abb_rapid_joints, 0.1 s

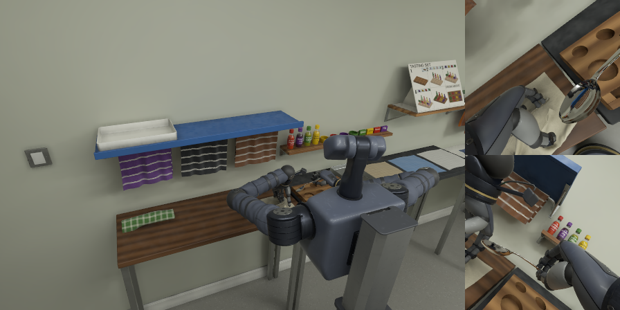R joints 76 74 -107 128 -37 -45 114, 541 -227 981, 71 20 -67, 65 18 74, 0, tips 15 42 123, 21 54 125, 4 56 125, -13 55 122, -28 55 110. L joints 73 12 -80 90 54 -86 79, 528 -51 897, -28 -10 -96, -96 -3 28, 62, tips 15 -8 125, 23 -85 125, 6 -83 125, -10 -40 66, -21 -39 60. Torso joints 682. Base. Camera -568 616 1816, 84 -29 -45, -32 -95 -1
T_ROB_R: MoveAbsJ [76.3,73.9,-106.8,128.4,-36.7,-44.8,114.3], vmax, fine, tool0;
T_ROB_R: g_MoveTo 0.0;
T_ROB_R: Set_thumb [15.0,42.0,123.0];
T_ROB_R: Set_index [21.1,54.4,124.5];
T_ROB_R: Set_middle [3.7,55.6,124.5];
T_ROB_R: Set_ring [-12.7,55.1,121.9];
T_ROB_R: Set_little [-28.1,55.3,109.6];
T_ROB_L: MoveAbsJ [72.6,12.1,-80.3,89.5,53.6,-86.4,78.8], vmax, fine, tool0;
T_ROB_L: g_MoveTo 61.6;
T_ROB_L: Set_thumb [15.1,-7.6,124.5];
T_ROB_L: Set_index [23.4,-85.3,125.4];
T_ROB_L: Set_middle [6.4,-83.1,125.3];
T_ROB_L: Set_ring [-9.7,-40.1,66.2];
T_ROB_L: Set_little [-21.4,-39.2,59.6];
Set_torso [681.9];
Set_base [0.0,0.0,0.0];

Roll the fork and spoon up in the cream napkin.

T_ROB_R: MoveAbsJ [76.3,73.9,-106.8,128.4,-36.7,-44.8,114.4], vmax, fine, tool0;
T_ROB_R: Set_thumb [15.3,55.1,117.9];
T_ROB_R: Set_index [20.3,44.6,120.5];
T_ROB_R: Set_middle [4.0,54.3,123.5];
T_ROB_R: Set_ring [-12.6,53.9,121.5];
T_ROB_R: Set_little [-28.3,55.2,109.3];
T_ROB_L: MoveAbsJ [73.1,10.7,-79.8,86.7,55.7,-87.3,76.9], vmax, fine, tool0;
T_ROB_L: g_MoveTo 49.9;
T_ROB_L: Set_thumb [15.2,-14.7,124.5];
T_ROB_L: Set_index [23.4,-79.8,125.4];
T_ROB_L: Set_middle [6.5,-78.1,125.3];
T_ROB_L: Set_ring [-9.8,-40.2,66.0];
T_ROB_L: Set_little [-21.0,-39.3,59.4];
Set_base [0.1,0.0,0.0];
